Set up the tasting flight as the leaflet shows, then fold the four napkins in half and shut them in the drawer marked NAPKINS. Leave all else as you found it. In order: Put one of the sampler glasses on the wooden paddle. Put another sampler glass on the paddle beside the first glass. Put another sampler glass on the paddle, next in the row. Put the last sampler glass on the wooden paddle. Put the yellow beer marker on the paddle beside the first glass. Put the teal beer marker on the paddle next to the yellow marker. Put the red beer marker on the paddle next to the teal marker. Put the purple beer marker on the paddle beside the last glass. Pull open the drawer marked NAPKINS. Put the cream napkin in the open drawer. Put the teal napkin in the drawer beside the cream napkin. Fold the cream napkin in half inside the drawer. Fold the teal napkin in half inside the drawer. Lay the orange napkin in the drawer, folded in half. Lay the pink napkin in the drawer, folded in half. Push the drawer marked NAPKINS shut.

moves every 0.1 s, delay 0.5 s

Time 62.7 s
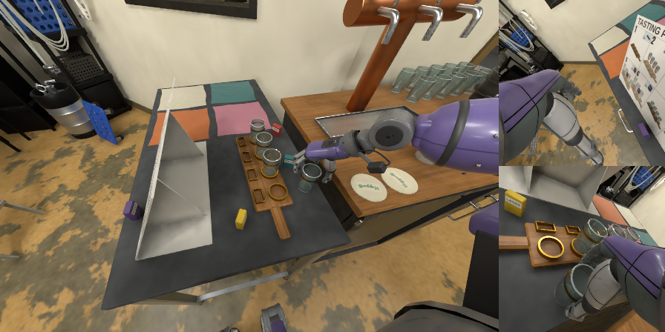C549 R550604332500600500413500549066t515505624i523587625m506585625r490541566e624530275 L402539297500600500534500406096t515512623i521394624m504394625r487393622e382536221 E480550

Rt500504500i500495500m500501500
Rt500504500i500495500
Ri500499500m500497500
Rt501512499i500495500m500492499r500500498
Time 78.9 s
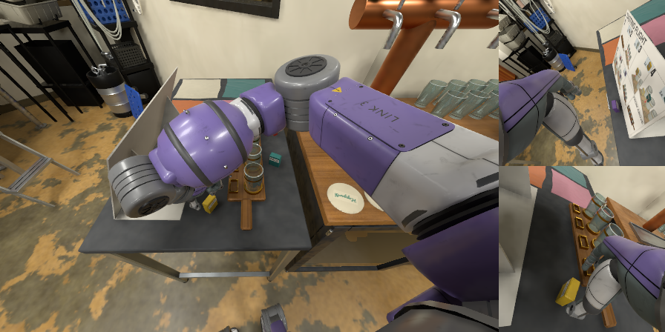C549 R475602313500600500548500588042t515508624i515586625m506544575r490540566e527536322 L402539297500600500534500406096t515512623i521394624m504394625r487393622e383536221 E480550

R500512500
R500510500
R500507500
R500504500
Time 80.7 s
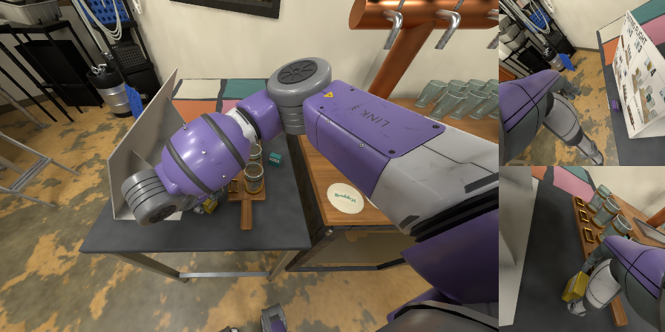C549 R475610313500600500548500587033t515513624i515578625m506544575r490540566e525538321 L402539297500600500534500406096t515512623i521394624m504394625r487393622e382536221 E480550

Rt500501500i500499500
Rt501507499i501492498m500500499r500500499
Rt501515497i502485496m500500497r500500497
Rt502521495i503480494
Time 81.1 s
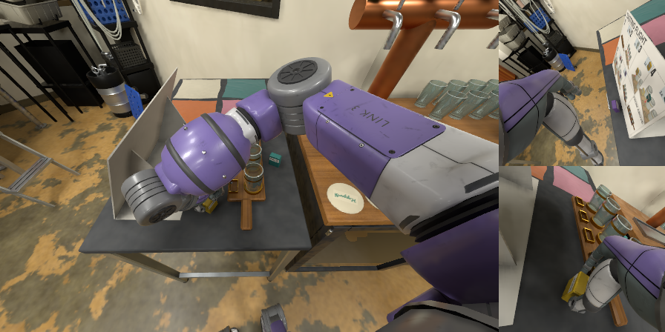C549 R475610313500600500548500587025t515518624i515572626m506544575r490540566e525538321 L402539297500600500534500406096t515512623i521394624m504394625r487393622e382536221 E480550

Rm500500497r500500497
Ri502480494m500500497r500500497
Rm500500497
Rm500500497r500500497
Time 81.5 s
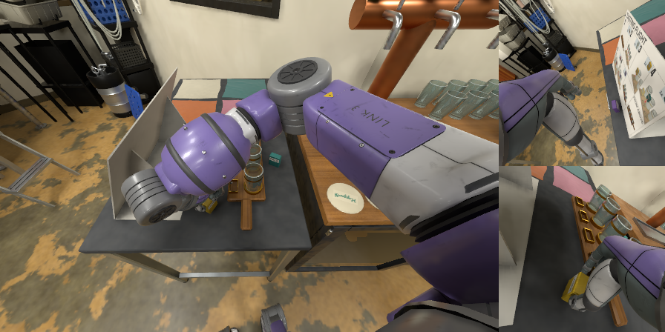C549 R475610313500600500548500587023t515519624i516570625m506544574r490540565e525538321 L402539297500600500534500406096t515512623i521394624m504394625r487393622e382536221 E480550

hold
Rt501520495m500500497r500501497
Rr500500504
Rr500500504
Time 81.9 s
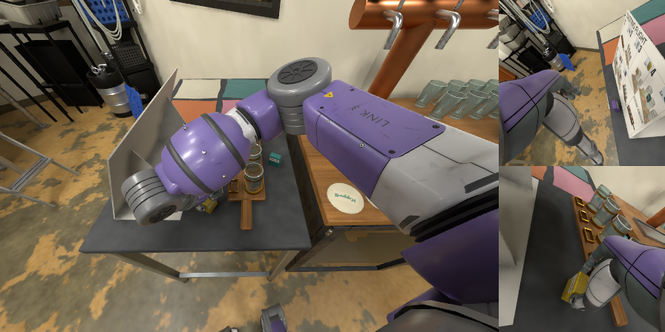C549 R475610313500600500548500587021t515520624i515570625m506544570r490540561e525538321 L402539297500600500534500406096t515512623i521394624m504394625r487393622e382536221 E480550

Rr499500504
Rr499500504
Rr499500504
Rr499500504
Rr499500504
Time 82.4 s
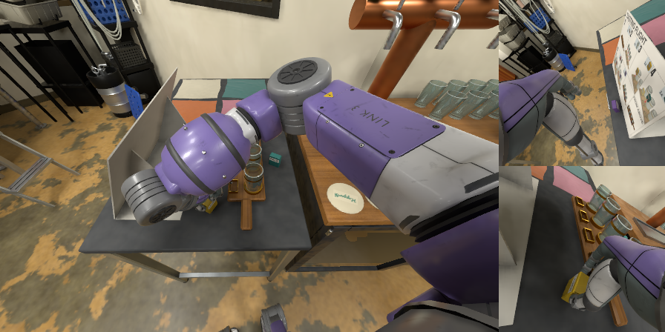C549 R475610313500600500548500587021t515521624i515570625m506544566r490541561e525538321 L402539297500600500534500406096t515512623i521394624m504394625r487393622e382536221 E480550

Rr499501504
Rr500501505
Rr500501505
hold
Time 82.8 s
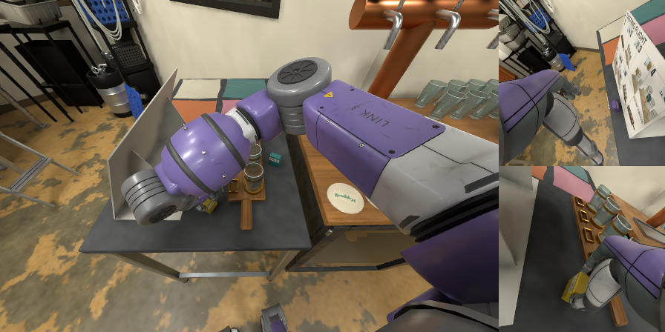C549 R475610313500600500548500587021t515521624i515570625m506544566r489541566e525538321 L402539297500600500534500406096t515512623i521394624m504394625r487393622e382536221 E480550

hold
R500496500
R500492500
R500487500
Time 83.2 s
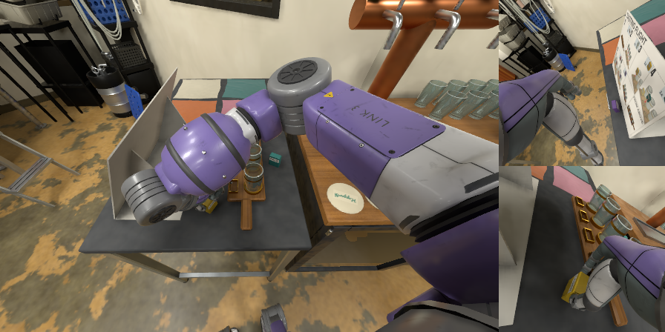C549 R475610313500600500548500587021t515521624i515570625m506544566r488541572e525538321 L402539297500600500534500406096t515512623i521394624m504394625r487393622e382536221 E480550

R501484501
R503484506500497500500
R507486513500493500500
R511487521500488500500
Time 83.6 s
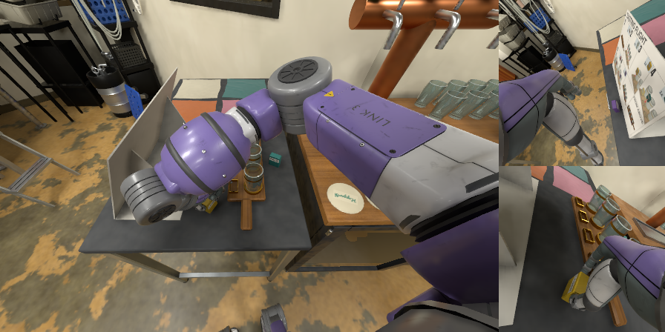C549 R475609313500600500548500587021t515521624i515570625m506544566r488542574e525537321 L402539297500600500534500406096t515512623i521394624m504394625r487393622e383536221 E480550

R514488527500485500500e532481507
R514490530500484500500e535481506
R513492533500485500500e535485504
R509495538500488500500e532491503
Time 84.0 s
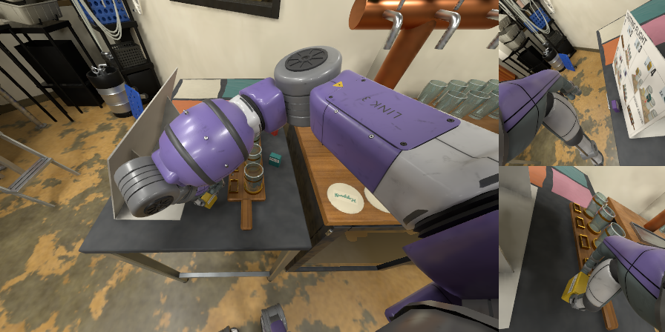C549 R475603315500600500546500589021t515521624i515570625m506544566r488542574e527534322 L402539297500600500534500406096t515512623i521394624m504394625r487393622e383536221 E480550

R505497543500492500500e523495501
R503499545500494500500e517497500
R502499548500494501500e515499500
R502501549500494501500e512501500
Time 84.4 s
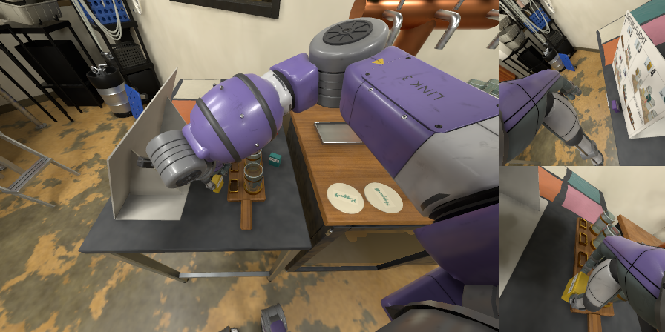C549 R481599326500600500526500596021t515521624i515570625m506544566r488542574e539527325 L402539297500600500534500406096t515512623i521394624m504394625r487393622e382536221 E480550

R501501549500494500500
R501499548501494500500
R501501547501495500500
R501501548501495501500e499505500
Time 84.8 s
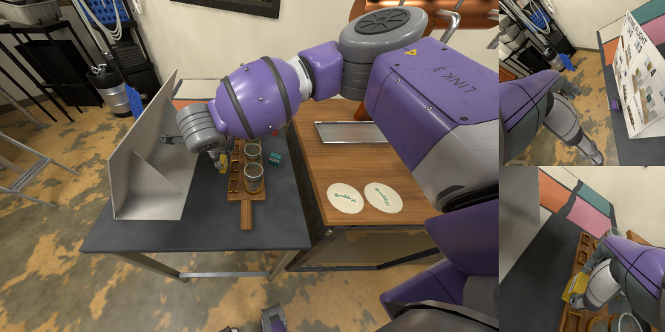C549 R483598344500600500514500599021t515521624i515570625m506544566r488542574e549524325 L402539297500600500534500406096t515512623i521394624m504394625r487393622e382537221 E480550

R501501546500495501500e493506501
R502502541500496501500e494506500
R503503535501497501500
R504504529
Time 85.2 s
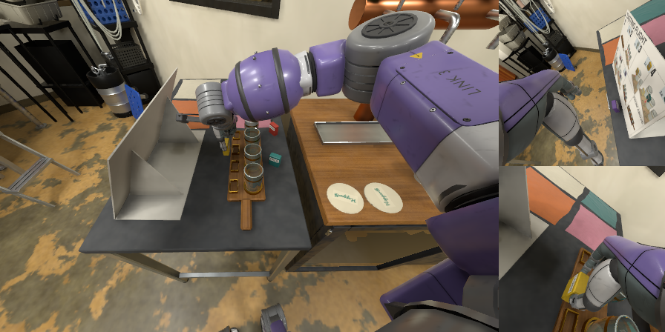C549 R483598364501600499506500600021t515521624i515570625m506544566r488542574e553525325 L402539297500600500534500406096t515512623i521394624m504394625r487393622e383536221 E480550

R505505523
R504504518500500500500
R502503512
R501502506
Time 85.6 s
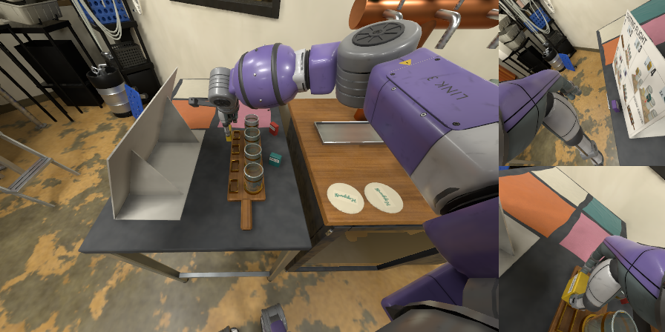C549 R484598382500600499499501600021t515521624i515570625m506544566r488542574e551528326 L402539297500600500534500406096t515512623i521394624m504394625r487393622e383536221 E480550

hold
hold
hold
Rr501498501
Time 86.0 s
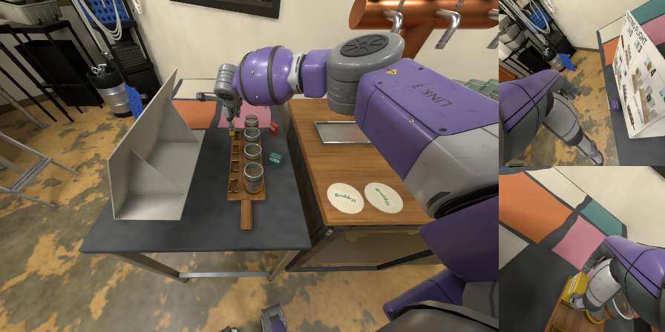C549 R486600391500600499498501600021t515521624i515570625m506544566r488542574e548531326 L402539297500600500534500406096t515512623i521394624m504394625r487393622e382536221 E480550

Rr501502505
Rr500502505
Rr499502505
Rr499502505
Rr500502505
Rr500503505
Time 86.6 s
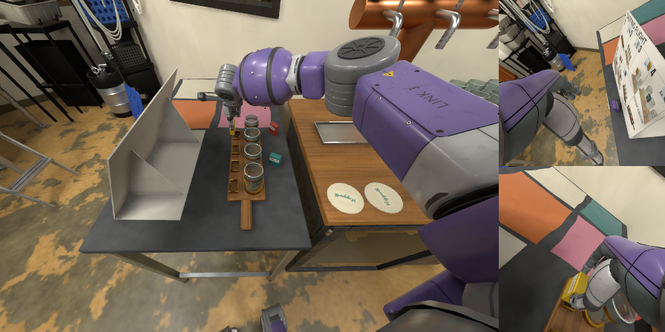C549 R486600392500600500498500600021t515521624i515570625m506544566r489541575e547532326 L402539297500600500534500406096t515512623i521394624m504394625r487393622e383536221 E480550

Rr500503505
Rr500503505
Rr500503505
hold
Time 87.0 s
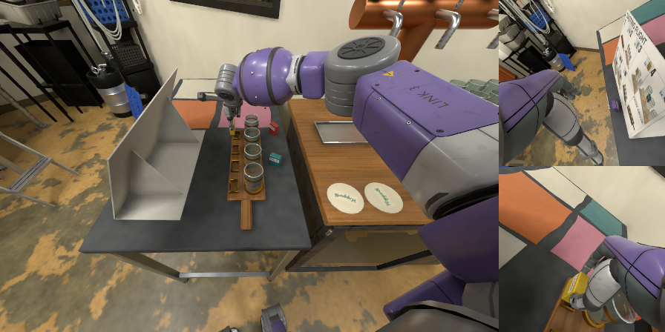C549 R486600392500600500498500600021t515521624i515570625m506544566r488544581e547532326 L402539297500600500534500406096t515512623i521394624m504394625r487393622e382536221 E480550

hold
Rr500496500
Rr501504504
hold
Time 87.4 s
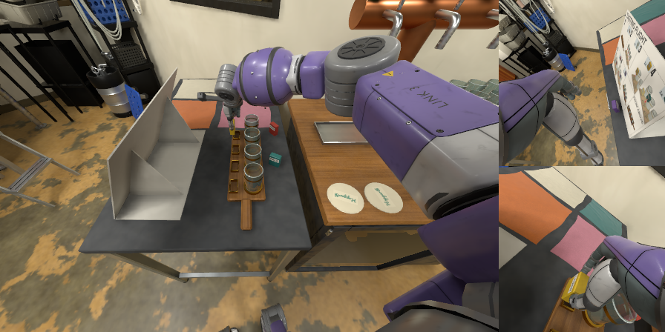C549 R486600392500600500498500600021t515521624i515570625m506544566r488547588e547532326 L402539297500600500534500406096t515512623i521394624m504394625r487393622e382536221 E480550

Rr500504504
Rr500504504
Rr500505504
Rr500505504
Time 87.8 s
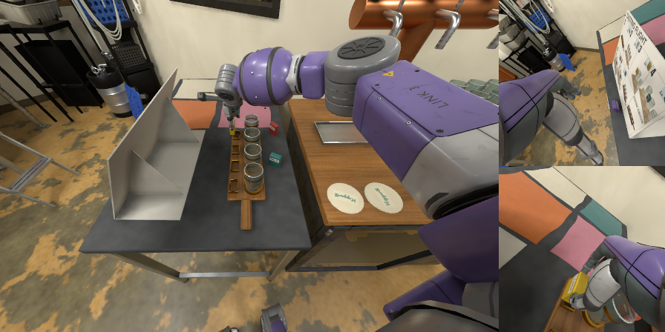C549 R486600392500600500498500600021t515521624i515570625m506544566r488547591e547532326 L402539297500600500534500406096t515512623i521394624m504394625r487393622e382536221 E480550

Rr500505504
Rr500505504
hold
hold
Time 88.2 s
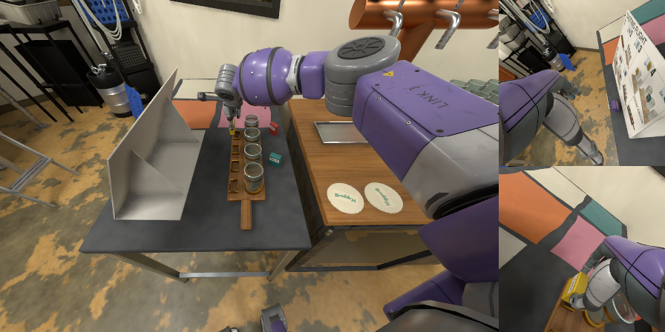C549 R486600392500600500498500600021t515521624i515570625m506544566r489553596e547532326 L402539297500600500534500406096t515512623i521394624m504394625r487393622e382536221 E480550

Rr499496501
Rr499502503
Rr500506503
Rr501506503
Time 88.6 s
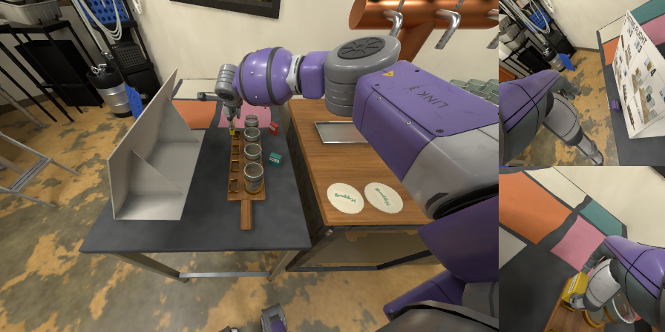C549 R486600392500600500498500600021t515521624i515570625m506544566r489559601e547532326 L402539297500600500534500406096t515512623i521394624m504394625r487393622e382536221 E480550

Rr500506503
Rr500506503
Rr500506503
Rr500507502
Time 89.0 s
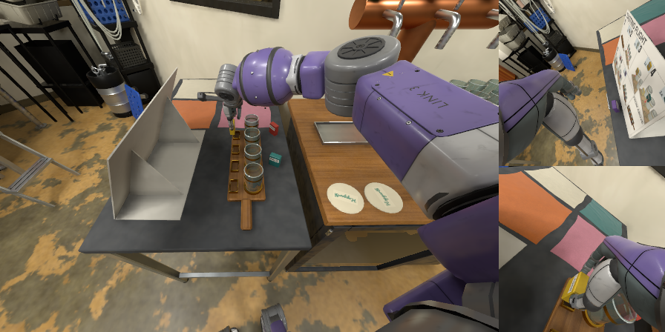C549 R486600392500600500498500600021t515521624i515570625m506544566r488561604e547532326 L402539297500600500534500406096t515512623i521394624m504394625r487393622e382536221 E480550

Rr500506502
hold
hold
Rr500497502
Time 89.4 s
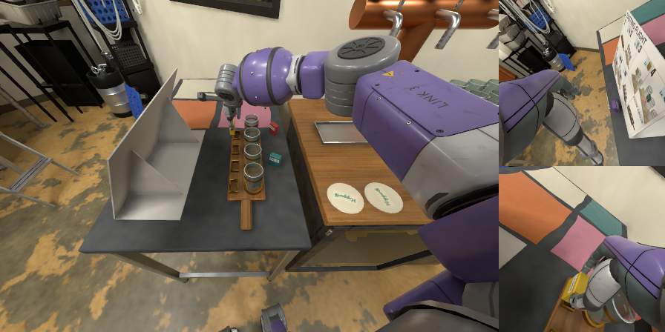C549 R486600392500600500498500600021t515521624i515570625m506544566r488569608e547532326 L402539297500600500534500406096t515512623i521394624m504394625r487393622e382536221 E480550

Rr500501502
Rr500503502
Rr500505502
Rr500504502
Rr500503502
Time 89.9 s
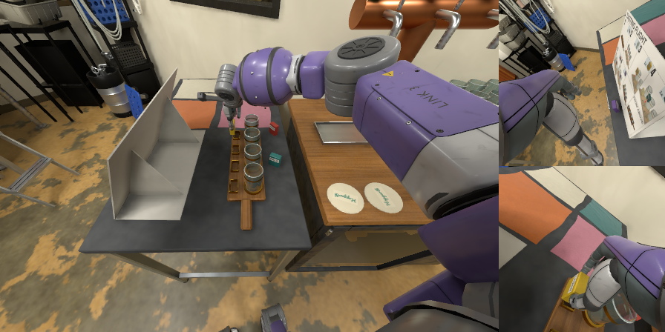C549 R486600392500600500498500600021t515521624i515570625m506544566r488573611e547532326 L402539297500600500534500406096t515512623i521394624m504394625r487393622e382536221 E480550

Rr500503502
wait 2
Rr500500502
Rr500503501
Rr500503501
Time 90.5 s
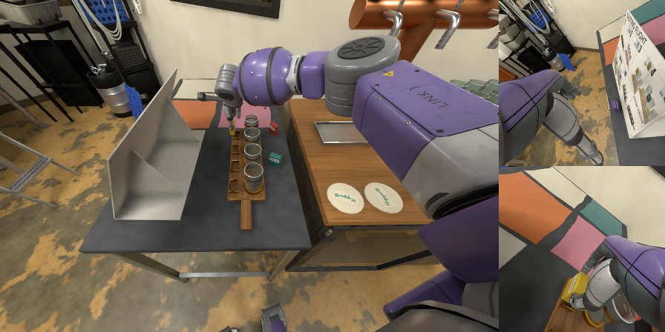C549 R486600392500600500498500600021t515521624i515570625m506544566r488581615e547532326 L402539297500600500534500406096t515512623i521394624m504394625r487393622e382536221 E480550

Rr500504501
hold
Rr500502501
Rr500502501
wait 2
R503502501
R507504501
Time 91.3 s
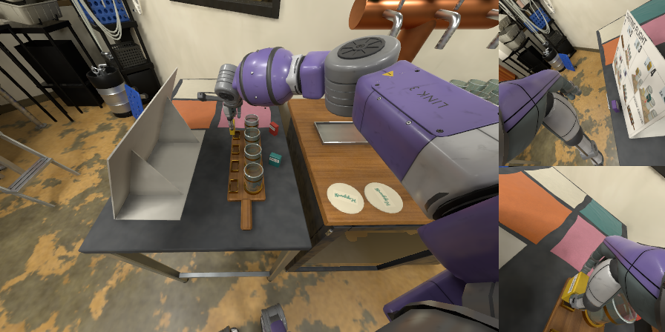C549 R486600392500600500498500600021t515521624i515570625m506544566r488587618e547532326 L402539297500600500534500406096t515512623i521394624m504394625r487393622e382536221 E480550

R509505501
R508505500
hold
R502501500
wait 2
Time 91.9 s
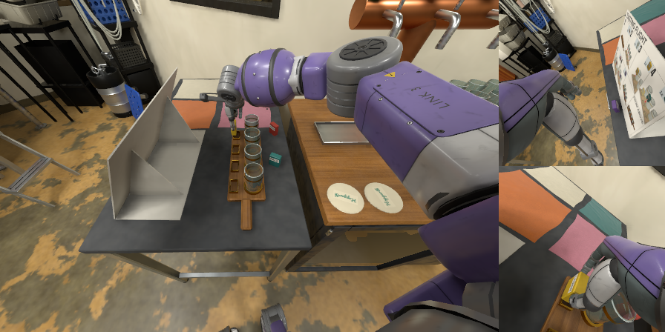C549 R489601393500600500498500600021t515521624i515570625m506544566r488587618e549532326 L402539297500600500534500406096t515512623i521394624m504394625r487393622e382536221 E480550

R501501500
R501502499
R501504499
R500504500
R500504500
R499504500
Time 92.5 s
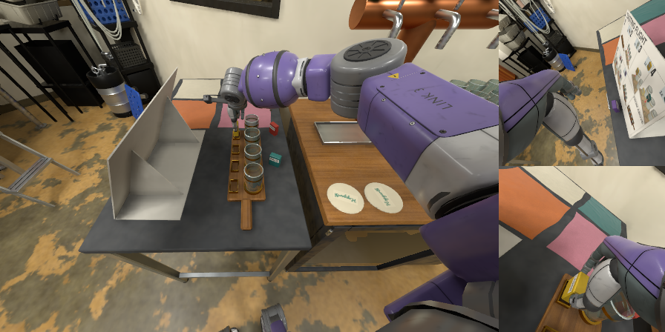C549 R490602393500600500498500600021t515521624i515570625m506544566r488587618e550533326 L402539297500600500534500406096t515512623i521394624m504394625r487393622e383536221 E480550

R500504500
R500504500
R500504500
R500504500
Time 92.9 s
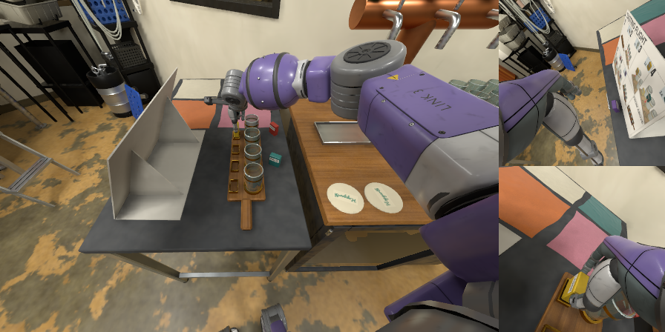C549 R490604392500600500498500600021t515521624i515570625m506544566r488587618e550533326 L402539297500600500534500406096t515512623i521394624m504394625r487393622e382536221 E480550

R500503500
hold
hold
R500502500
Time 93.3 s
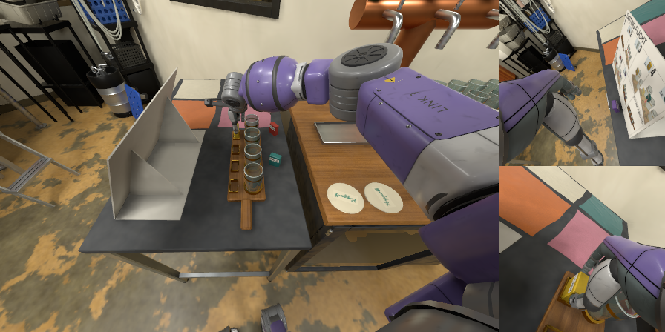C549 R490605392500600500498500600021t515521624i515570625m506544566r488587618e550534326 L402539297500600500534500406096t515512623i521394624m504394625r487393622e382536221 E480550

R500504500
hold
hold
hold
R500501500e499496500
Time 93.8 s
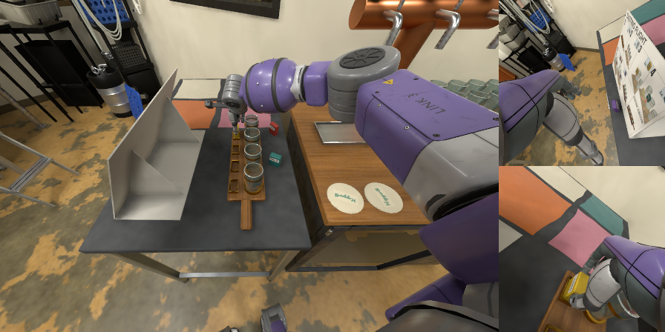C549 R490606393500600500498500600021t515521624i515570625m506544566r488587618e550535326 L402539297500600500534500406096t515512623i521394624m504394625r487393622e382536221 E480550

R500498500
R500497500
R500497500
R500497500
hold
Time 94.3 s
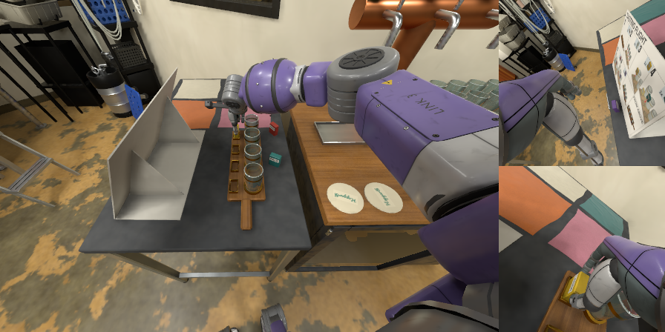C549 R490606393500600500498500600021t515521624i515570625m506544566r488587618e549535326 L402539297500600500534500406096t515512623i521394624m504394625r487393622e382536221 E480550

hold
hold
R500502500
R500503500
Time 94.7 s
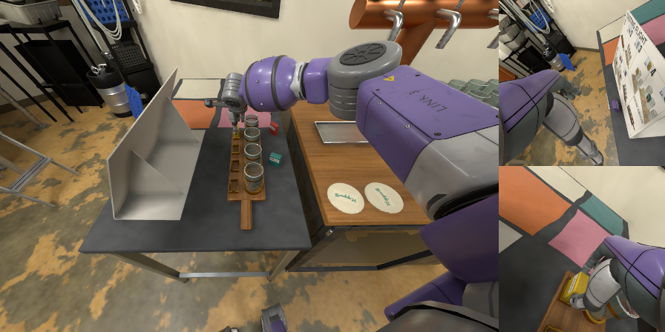C549 R490605392500600500498500600021t515521624i515570625m506544566r488587618e549533326 L402539296500600500534500406096t515512623i521394624m504394625r487393622e382536221 E480550

R500503500
R500502500
hold
hold
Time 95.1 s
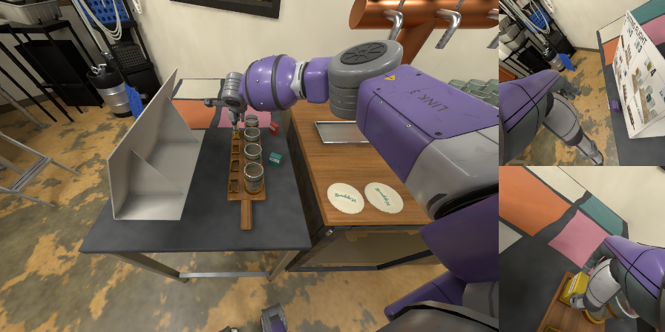C549 R490605393500600500498500600021t515521624i515570625m506544566r488587618e549533326 L402539297500600500534500406096t515512623i521394624m504394625r487393622e382536221 E480550

Rt496485500i498508501r500502501
Rt496484500
Ri498509501r500502501
Rt498490499i500507500r500502501
R500500500t499497500i503505500r500503501
Rt500501500i503505500
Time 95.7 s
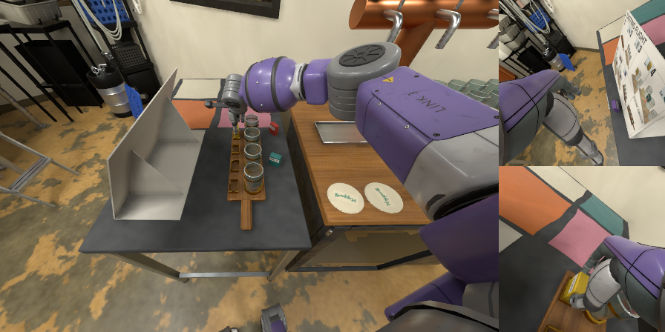C549 R490606393500600500498500600021t515521624i515570625m506544566r488587618e549534326 L402539297500600500534500406096t515512623i521394624m504394625r487393622e382536221 E480550

Ri503505499r500503501
Ri503505499r500503501
Ri503505499
Ri504503500r500503501
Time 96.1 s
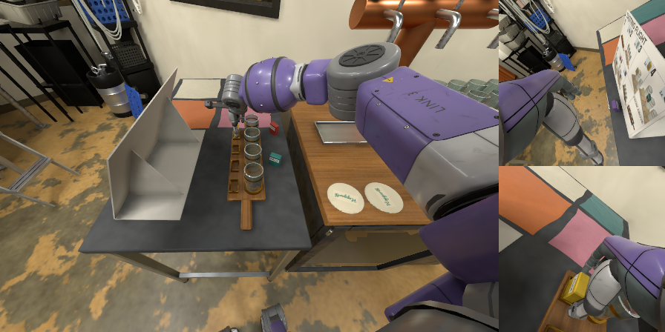C549 R490606392500600500498500600041t511505624i513579626m506544566r488590619e549534326 L402539296500600500534500406096t515512623i521394624m504394625r487393622e382536221 E480550

Rr500503500
Rr500503500
Rr500503500
R500497500
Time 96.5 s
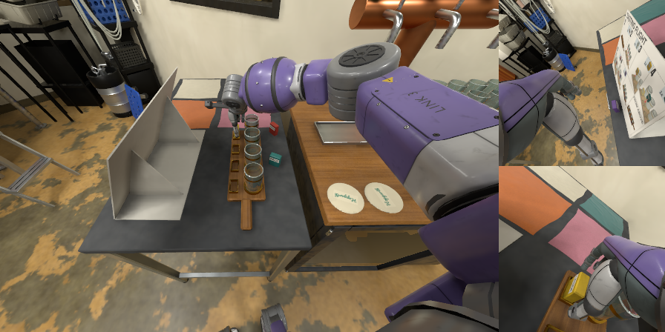C549 R490606392500600500498500600044t511506624i517585625m506544566r488594621e549534326 L402539296500600500534500406096t515512623i521394624m504394625r487393622e382536221 E480550

R500493500r500502500
R500488500
R500484500
R499478500
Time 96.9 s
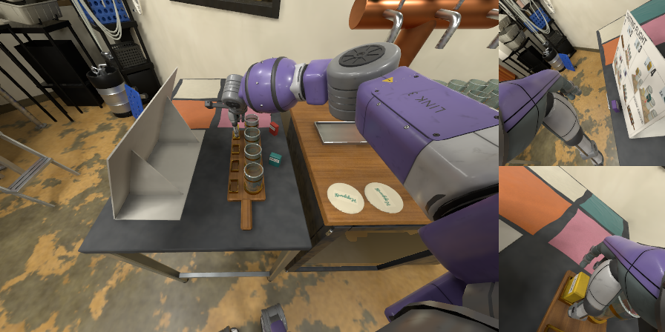C549 R490606392500600500498500600045t511506624i521588625m506544566r488598621e549534326 L402539296500600500534500406096t515512623i521394624m504394625r487393622e382536221 E480550

R498473500
R497469500
R497468500e500482499
R498480500
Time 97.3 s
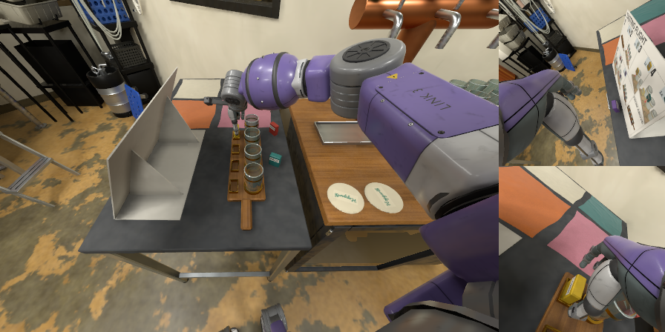C549 R490603392500600500498500600045t511506624i521588625m506544566r488600621e550533326 L402539297500600500534500406096t515512623i521394624m504394625r487393622e382536221 E480550

R499493500
R500500500
hold
R501499499500499500500t504503500i494496500m500500509r500476498
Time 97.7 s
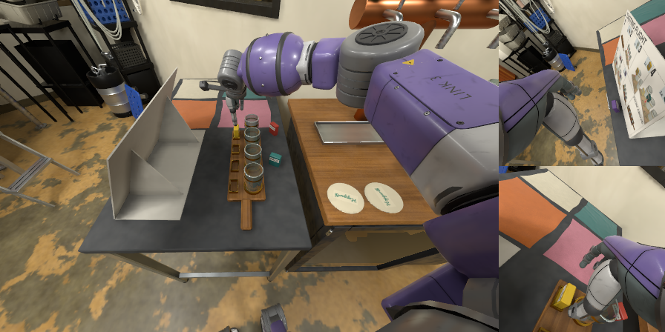C549 R489591393500600500498500600045t511506624i521588625m506544566r488600621e551528326 L402539297500600500534500406096t515512623i521394624m504394625r487393622e382536221 E480550

R505495495501496499500t504506500i494494500m500500508r501443471
R510491490501491498500t504503500i495497500m500500507r502445445
R515493485502487497500r502468454
R518497482502485497500r501494476
R520500481502484497500r501499494
